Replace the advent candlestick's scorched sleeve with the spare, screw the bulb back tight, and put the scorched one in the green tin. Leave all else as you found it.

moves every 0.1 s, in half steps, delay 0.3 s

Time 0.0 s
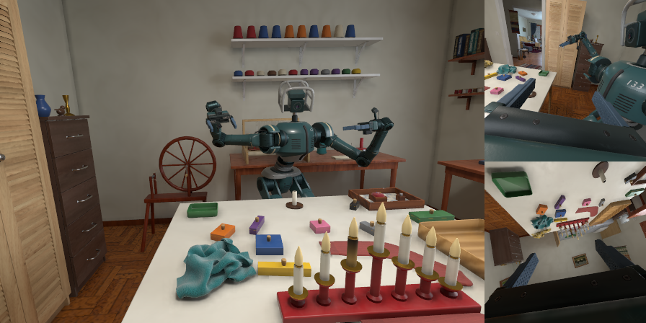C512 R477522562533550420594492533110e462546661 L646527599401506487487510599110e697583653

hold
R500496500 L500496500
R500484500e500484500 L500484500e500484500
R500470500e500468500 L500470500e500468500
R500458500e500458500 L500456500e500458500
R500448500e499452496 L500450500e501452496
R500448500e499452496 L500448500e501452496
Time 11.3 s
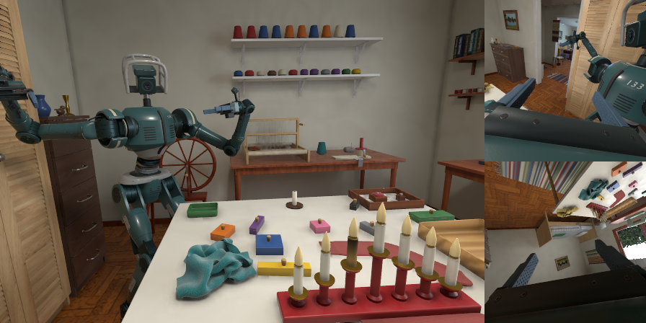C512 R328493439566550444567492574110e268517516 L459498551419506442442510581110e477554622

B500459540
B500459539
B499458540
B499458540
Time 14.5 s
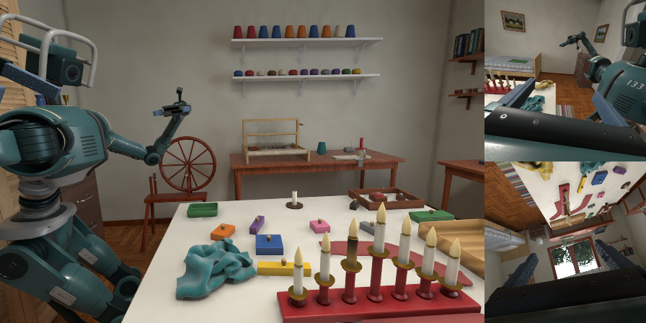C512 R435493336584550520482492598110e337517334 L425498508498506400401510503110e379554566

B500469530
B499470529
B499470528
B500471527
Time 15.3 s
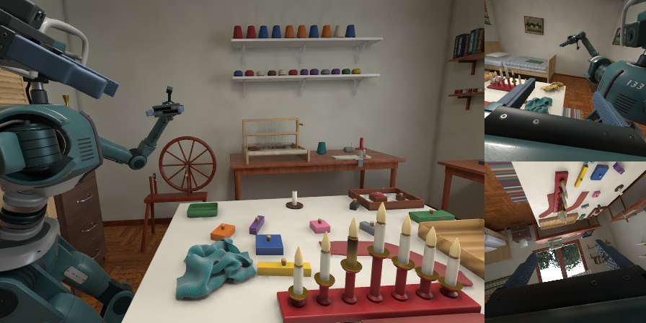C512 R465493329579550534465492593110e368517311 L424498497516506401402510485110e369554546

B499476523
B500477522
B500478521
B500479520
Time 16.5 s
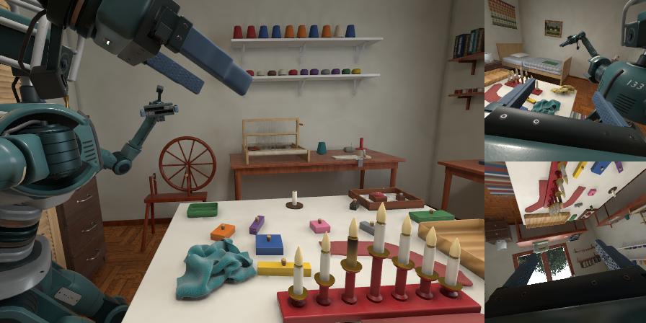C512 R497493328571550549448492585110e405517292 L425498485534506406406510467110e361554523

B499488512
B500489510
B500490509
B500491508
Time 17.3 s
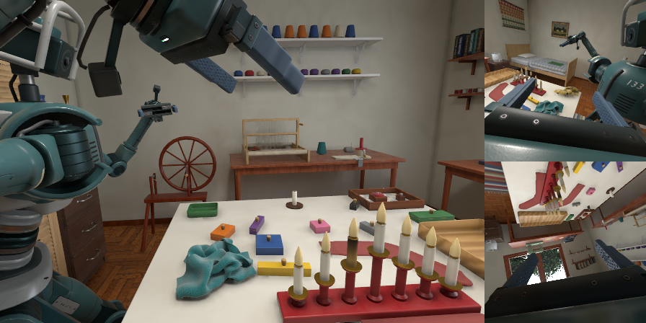C512 R508493329568550554442492581110e418517287 L426498481540506409409510460110e360554515

B500497502
hold
B500500501
hold
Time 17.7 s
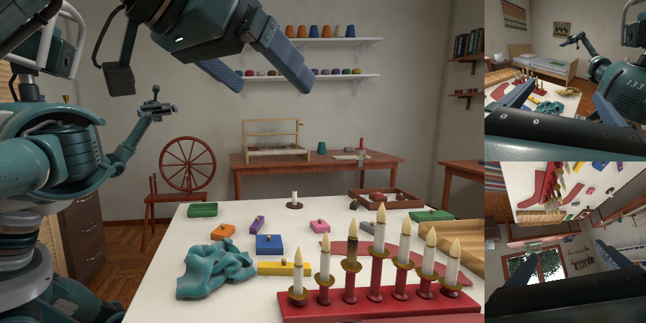C512 R510493330567550555441492580110e420517287 L426498480542506409409510459110e359554514

hold
hold
R520522517492500509492
R540544536485500519482
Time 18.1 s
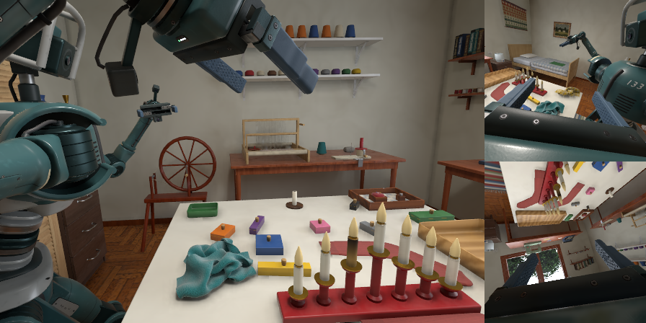C512 R510493330567550555441492580110e420517287 L426498481542506409409510459110e359554514

R552558549480500525500
R554560549480500525485
R556562550478500525500
R557562552479500527489
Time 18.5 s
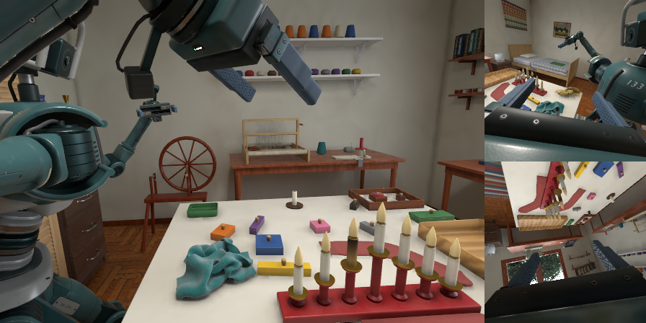C512 R516499335562560551441493581093e427510287 L426498481542506409409510459110e359554514

R557562552479500527500e599482533
R556562550478500525489
R556560550478500525500
R556560550476500526489
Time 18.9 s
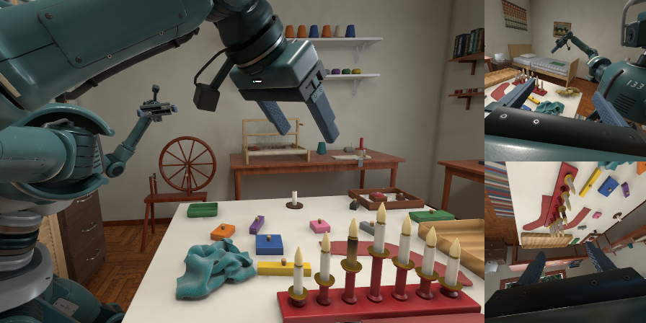C512 R528513346548578540442494581072e446503293 L426498481542506409409510459110e359554514

R556560550476502526500
R556560548478502525489e623594607
R556560548478502525500e605576623
R555554551478500525492e580542624
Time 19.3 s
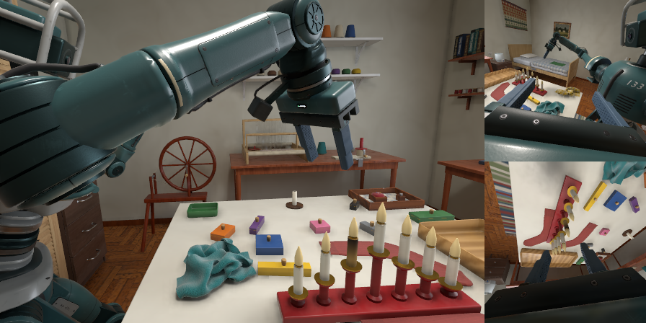C512 R541526357530592525443497582052e472511308 L426498481542506409409510459110e359554514

R550550550480498523500e560510612
R543546541481500520500e543488596
R533534528484500515500
R522522517488500510500
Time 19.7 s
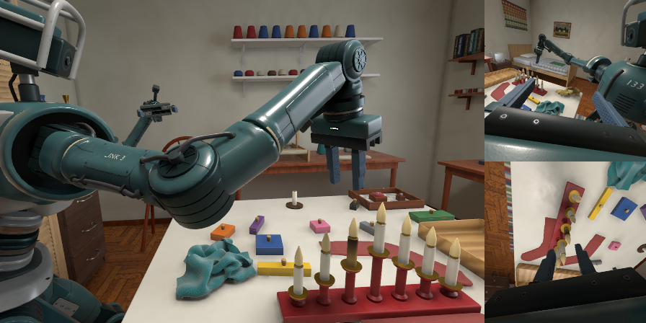C512 R553541369508599509444498583036e491522333 L426498481542506409409510459110e359554514

R512510507
hold
hold
hold
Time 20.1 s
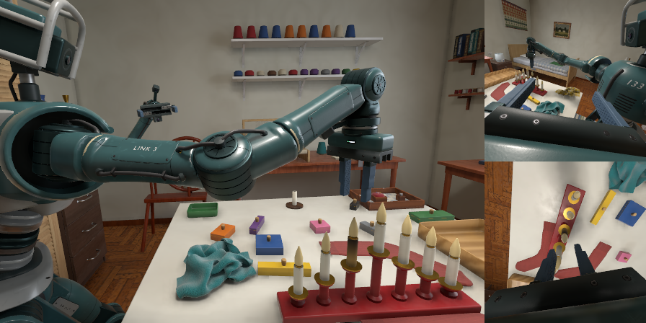C512 R558547374499600500444499583036e495520346 L426498481542506409409510459110e359554514

hold
R500500500
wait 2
R500526500
R498552499
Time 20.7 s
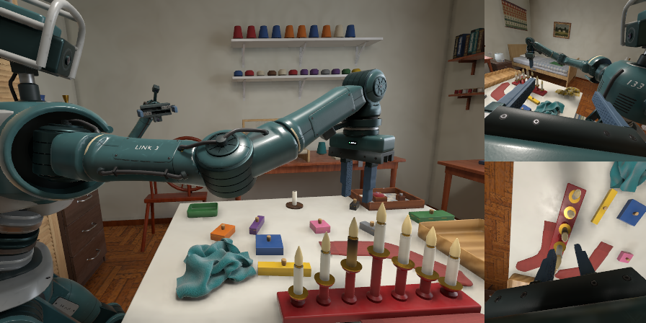C512 R558547373500600500444500583036e495520346 L426498481542506409409510459110e359554514

R497566497
R499562496
R500552500
R500540500
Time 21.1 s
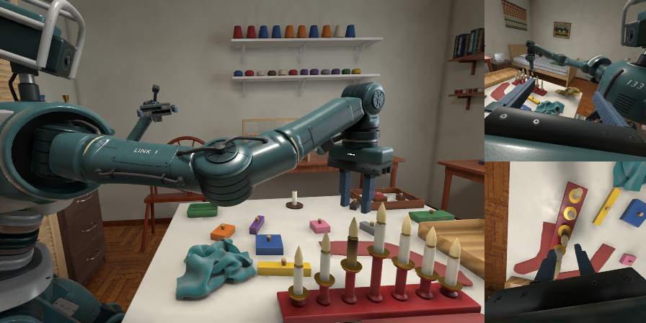C512 R558556373500600500444500583036e494524343 L426498481542506409409510459110e359554514

R500530500
R500524500
R500514500
hold
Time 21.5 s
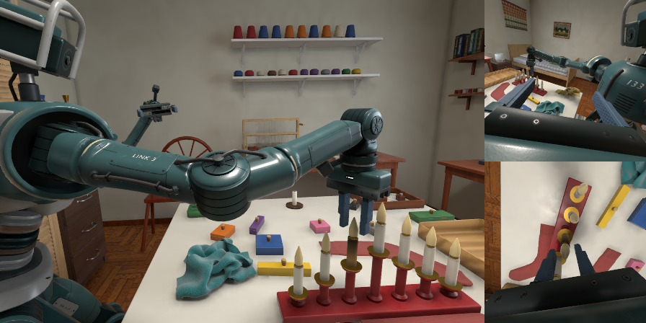C512 R558565373500600500444500583036e493527341 L426498481542506409409510459110e359554514

hold
R500500500498500501479
hold
hold
hold
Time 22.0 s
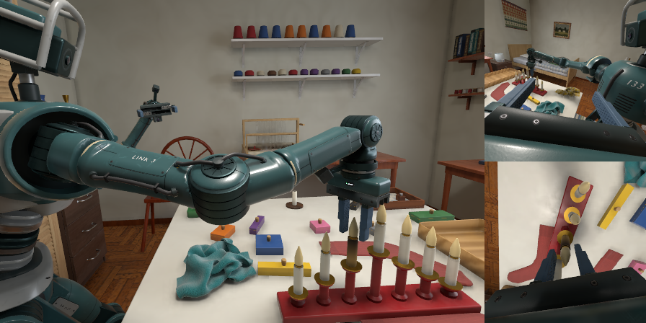C512 R558567373500600499444500583032e492528341 L426498481542506409409510459110e359554514

hold
hold
R500500500500458500500
R500500500500414500500
R500500500500398500500
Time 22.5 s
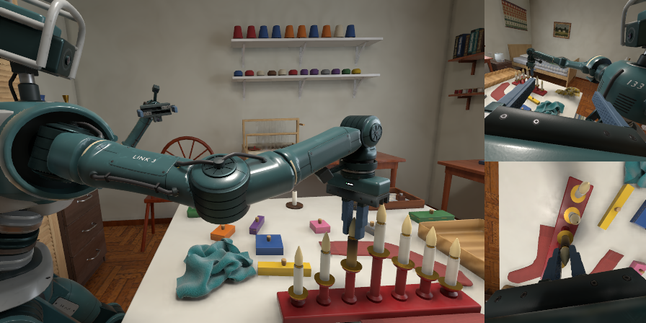C512 R558567373500600499444501583017e493528341 L426498481542506409409510459110e359554514

R500500500500396500500
R500500500500396500500
R500500500500398500500
R500500500500398500500
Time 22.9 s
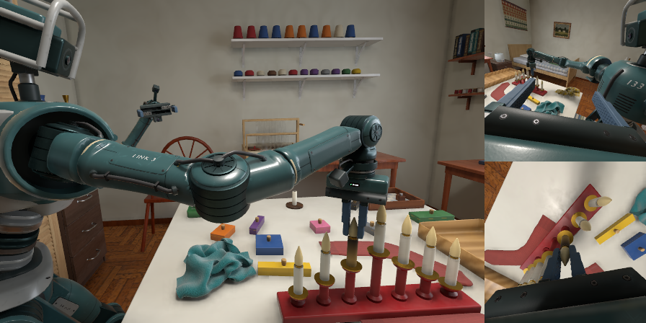C512 R558567373500600499407500537017e493527340 L426498481542506409409510459110e359554514

R500500500500398500500
R500500500500398500500
R500500500500398500500
R500500500500398500500
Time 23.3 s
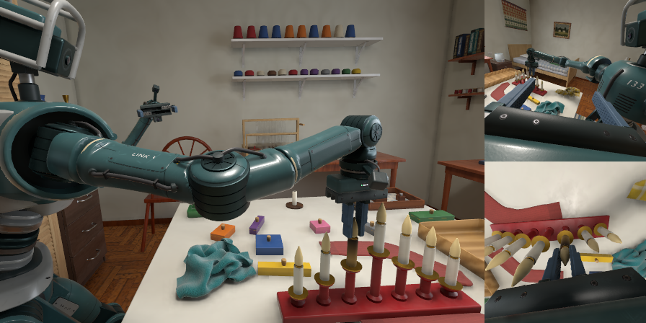C512 R558567373500600499408500462017e492526340 L426498481542506409409510459110e359554514

R500500500500398500500
R500500500500396500500
R500500500500404500510
R500500500500440500500
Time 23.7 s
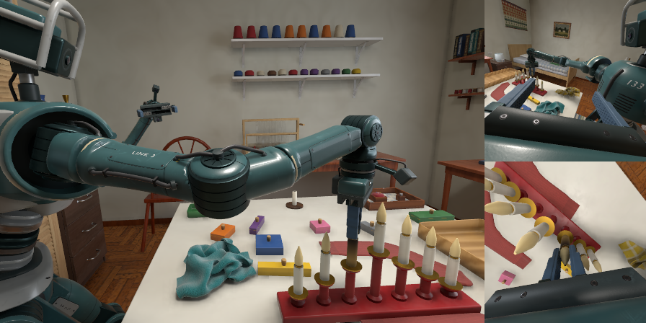C512 R558567373500600500459500409017e493525340 L426498481542506409409510459110e359554514

R500500500500478500500
hold
R500500500500508500500
R500500500500546500500
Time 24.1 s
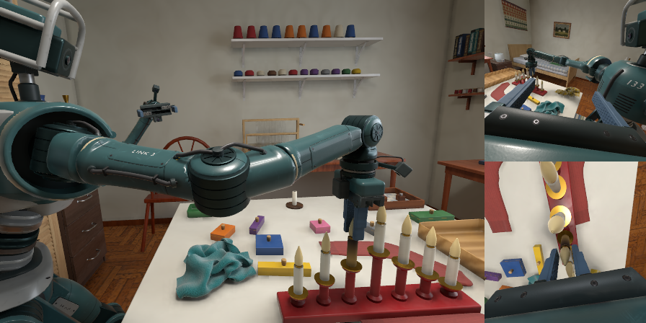C512 R558567373499600500514500401027e493525340 L426498481542506409409510459110e359554514

R500500500500586500500
R500500500500604500500
R500500500500610500500
R500500500500610500500
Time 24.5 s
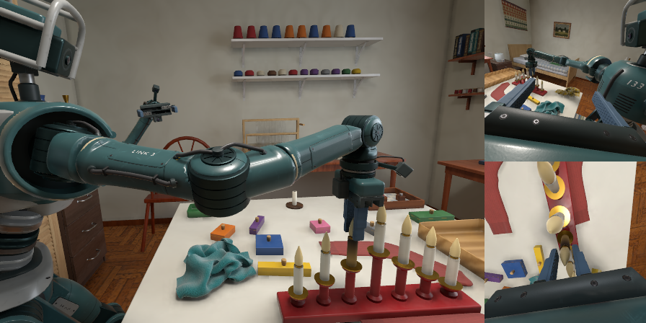C512 R558567373499600500491500400027e493525340 L426498481542506409409510459110e359554514

R500500500500610500500
R500500500500608500500
R500500500500610500500
R500500500501610502500
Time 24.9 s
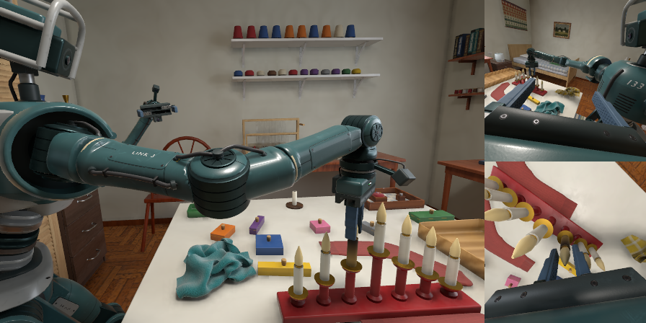C512 R558567373500600499416500446027e493526340 L426498481542506409409510459110e359554514

R500500500501610502500
R500500500500610500500
R500500500500610500500e499512502
R500500500500608500500
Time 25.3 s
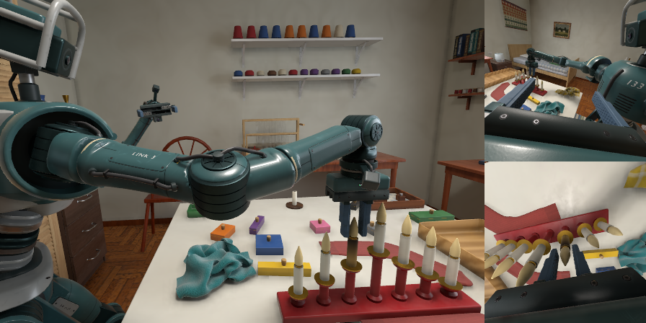C512 R558567373499600500401499515027e493526340 L426498481542506409409510459110e359554514

R500500500500608500500
R500500500500610500500
R500500500500610500500
R500500500500610500500
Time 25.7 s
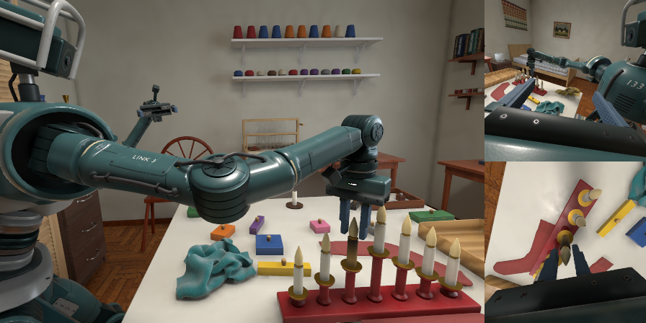C512 R558567373499600500444500583027e493528341 L426498481542506409409510459110e359554514

R500500500501610502500
R500500500501610502500
R500500500498610501500
R500500500500608500500
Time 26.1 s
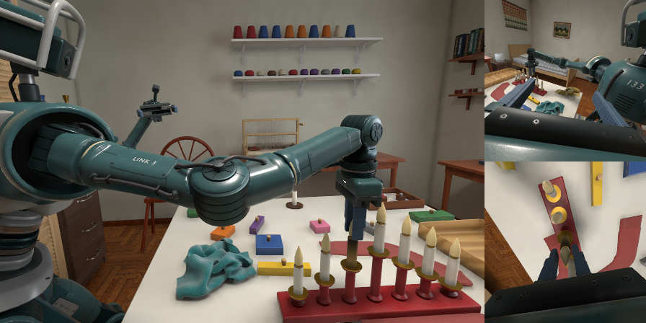C512 R558567373500600500532500595027e493529341 L426498481542506409409510459110e359554514

R500500500500608500500
R500500500500610500500
R500500500501610502500
R500500500501608502500
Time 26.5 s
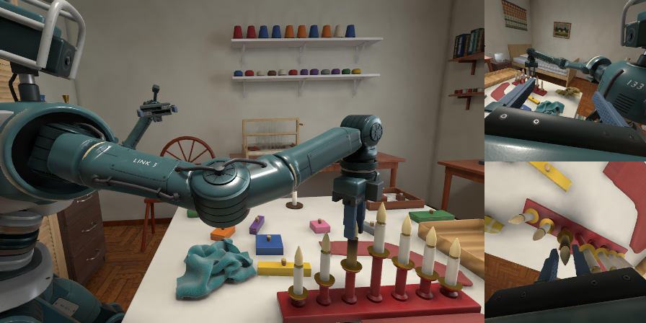C512 R558567373500600500586500551027e493530342 L426498481542506409409510459110e359554514

R500500500500602500500
R500500500500564500500
hold
hold
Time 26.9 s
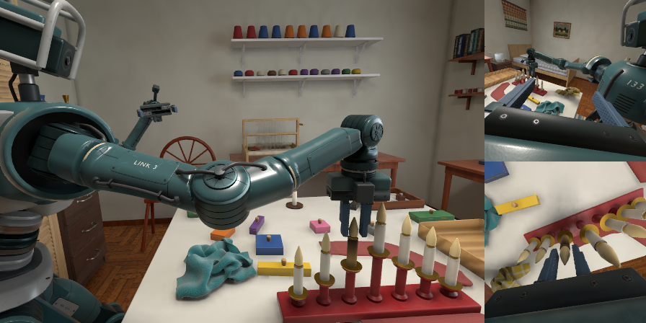C512 R558567373500600500596500472027e493531343 L426498481542506409409510459110e359554514

R500500500500500500488
hold
hold
hold
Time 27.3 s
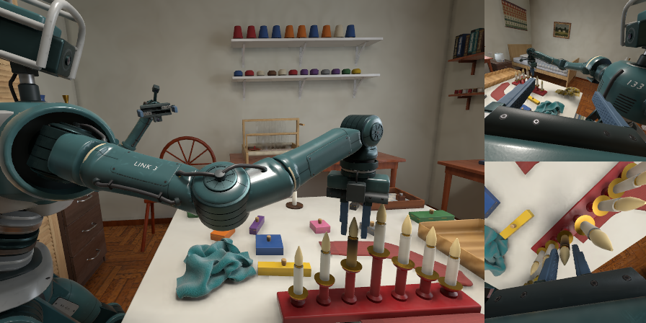C512 R558567373500600500589500454027e493532343 L426498481542506409409510459110e359554514

R500500500500492500500
R500500500500454500500
R500500500500414500497
R500500500500396500500
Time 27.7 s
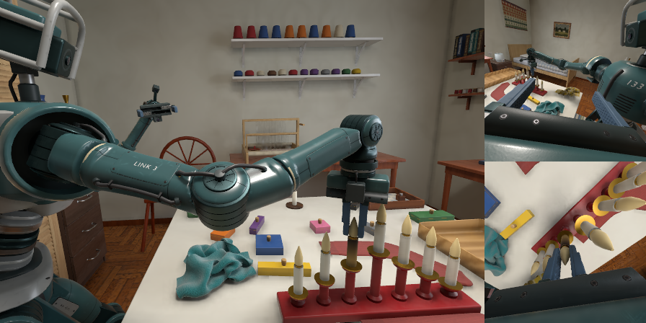C512 R558567373500600500589500455017e493532343 L426498481542506409409510459110e359554514

R500500500499390498500
R500500500499390498500
R500500500500390500500
R500500500500390500500
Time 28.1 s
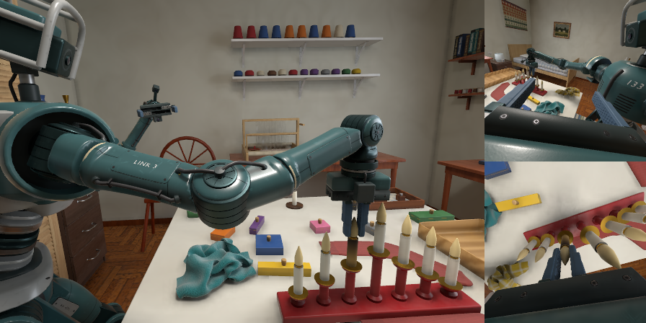C512 R558567373499600500599501516017e493530342 L426498481542506409409510459110e359554514

R500500500500390500500
R500500500499390498500
R500500500499390498500
R500500500500390500500
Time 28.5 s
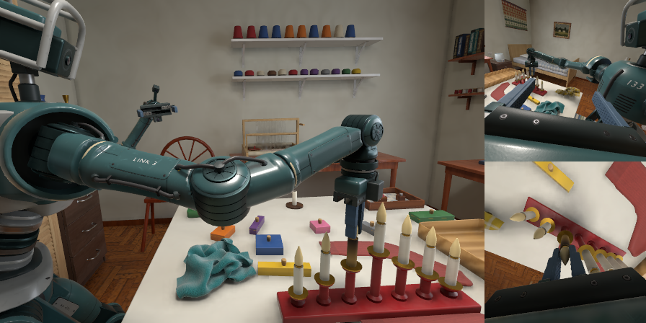C512 R558566373499600500556501583017e493529342 L426498481542506409409510459110e359554514

R500500500500390500500
R500500500500390500500
R500500500500390500500
R500502500500392500500
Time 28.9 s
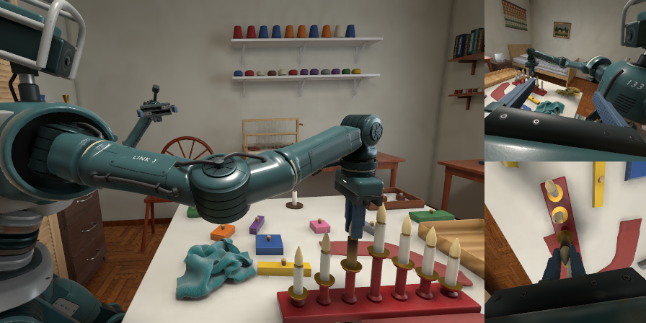C512 R558566373499600499477500597017e493527341 L426498481542506409409510459110e359554514

R499502498500392500500
R499502498500390500500
R500502500500390500500
R500502500500390500500
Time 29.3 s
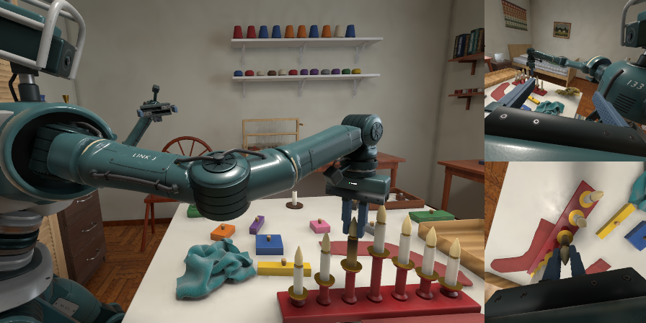C512 R558566373499600499414500550017e493526340 L426498481542506409409510459110e359554514

R500502500500390500500
R499502498500390500500
R499502498500392500500
R500502500500390500500
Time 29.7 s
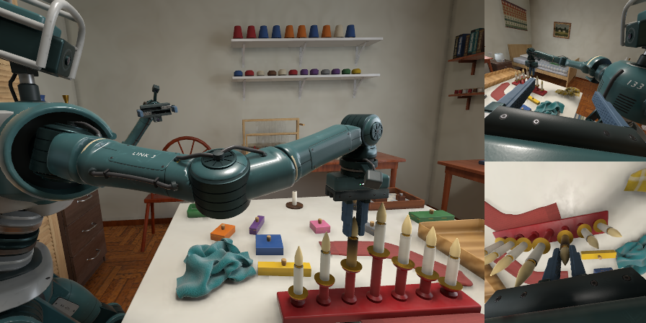C512 R558566373500600499408499461017e493525340 L426498481542506409409510459110e359554514

R500502500500390500500
R500502500500392500500
R500502500500398500510
R500502500500436500500
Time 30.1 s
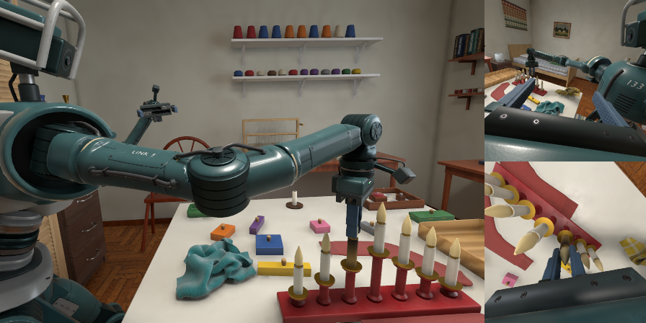C512 R558566373500600499456499410017e493524339 L426498481542506409409510459110e359554514

R500500500500476500500
hold
hold
hold
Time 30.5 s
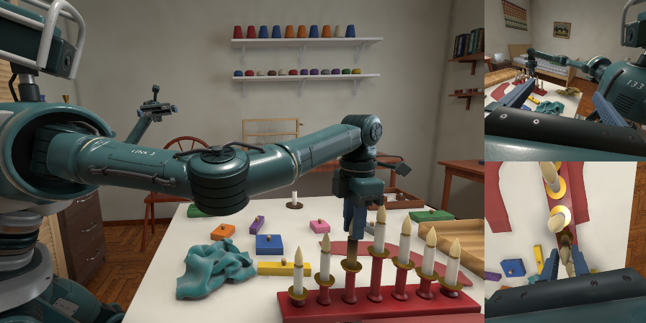C512 R558566373500600499514499401027e492524339 L426498481542506409409510459110e359554514

R500500500500546500500
R500500500500592500500
R500500500500608500500
R500500500500608500500
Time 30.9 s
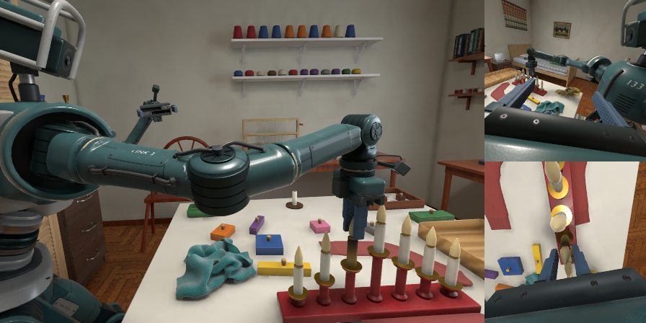C512 R558566373500600499501499400027e493524339 L426498481542506409409510459110e359554514

R500500500500610500500e499512504
R500500500500610500500
R500502500500610500500
R502500499500610500500
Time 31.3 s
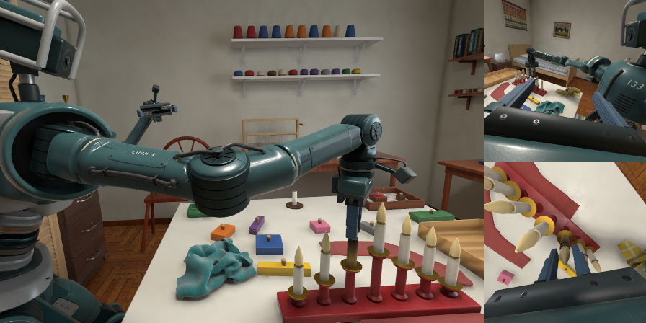C512 R558566373500600499421499438027e493525340 L426498481542506409409510459110e359554514

R500500500502610499500
R500500500500608500500
R500500500500608500500
R501500502500608500500
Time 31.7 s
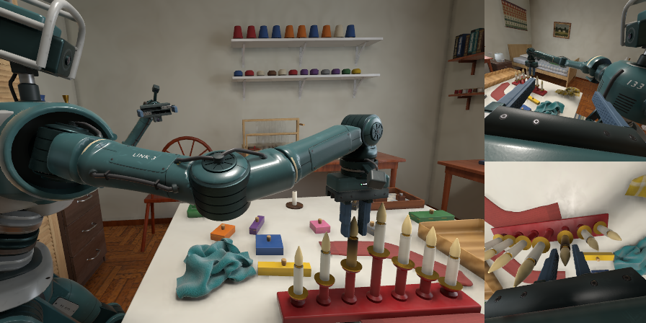C512 R558566373500600500400500505027e493527340 L426498481542506409409510459110e359554514

R500500500500610500500
R500500500500610500500
R500500500500608500500
R500500500500610500500
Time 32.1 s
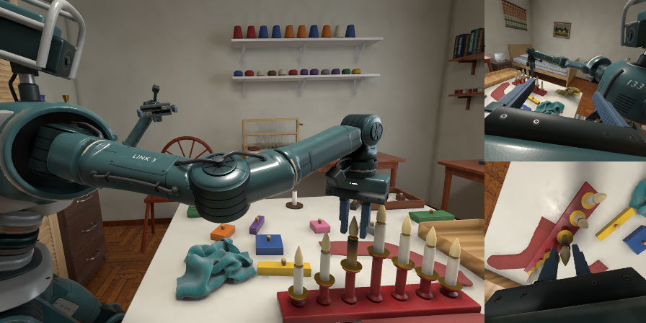C512 R558566373500600499436500577027e493528341 L426498481542506409409510459110e359554514

R500500500500610500500
R500500500500608500500
R500500500500610500500
R500500500500610500500
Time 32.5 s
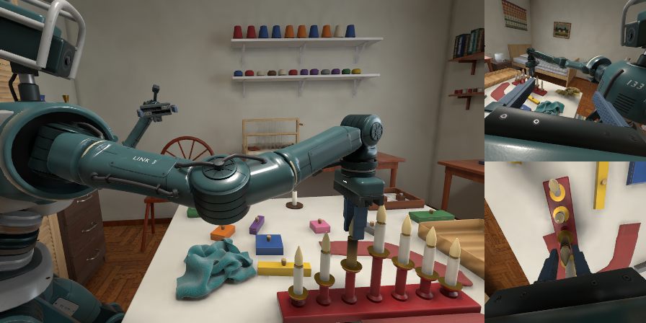C512 R558566373500600500512500599027e493529341 L426498481542506409409510459110e359554514

R500500500501608502500
R500500500501610502500
R500500500500610500500
R500500500500608500500
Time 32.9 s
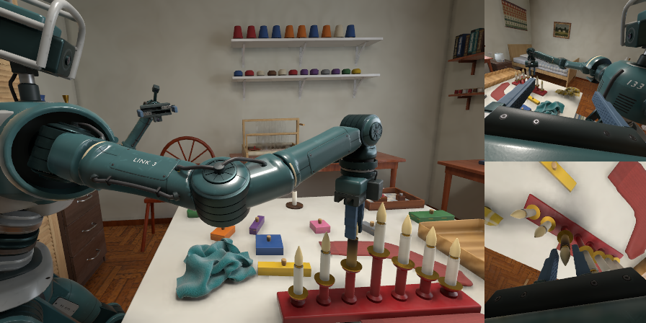C512 R558566373500600500580500559027e493530342 L426498481542506409409510459110e359554514

R500500500500610500500
R500500500500604500500
R500500500500564500500
hold
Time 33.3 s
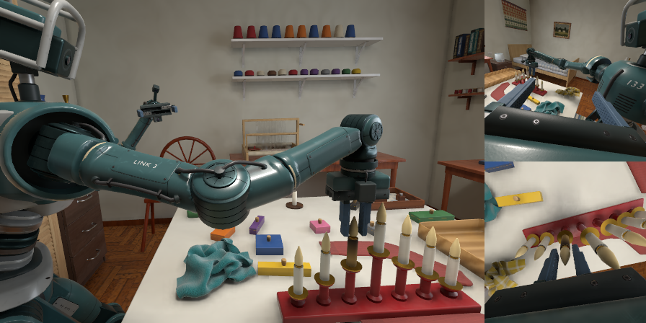C512 R558566373500600500598500481027e493531343 L426498481542506409409510459110e359554514

hold
R499500498500500500488
hold
R500500500
